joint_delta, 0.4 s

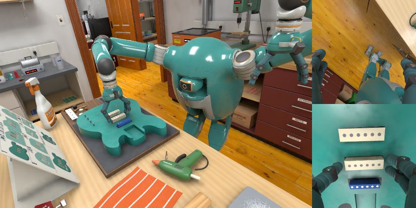R joints 126 72 -94 105 -72 81 71, 495 -200 947, -1 0 -100, -97 23 1, 76, tips 0 -47 145, 12 46 147, -12 46 146. L joints 84 124 -23 119 -47 110 -24, 287 380 1134, 0 1 -100, 50 -87 0, 126, tips 0 75 145, 12 -74 147, -12 -74 147. Torso joints 405. Base. Camera 959 438 1397, -67 -57 -48, -60 79 -11

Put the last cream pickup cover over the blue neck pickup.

R507609529580516542337479t500512500i500488500m500488500 L500499500500500500500500 B500500500
